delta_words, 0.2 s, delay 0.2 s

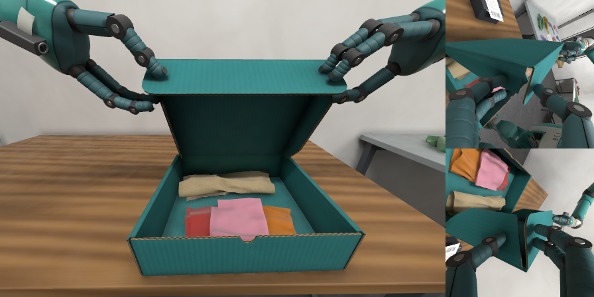R 171 1 248, -87 48 10, -45 -71 -54, 40, tips 0 -30 145, 12 29 146, -12 26 147. L -108 4 237, 84 52 13, 52 -75 -40, 40, tips 0 29 146, 12 -28 147, -12 -28 147. Base. Head 0 24. Camera 1073, 0 40 91, 100 0 0

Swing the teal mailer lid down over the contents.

R down 24 near 24 tipaway 6 ccw 3 tipright 3 close 4t500501500i500500500m500494499 L right 1 down 22 near 24 tipaway 6 cw 3 tipleft 3 close 1t500500500i500501500m500499500 B500500500
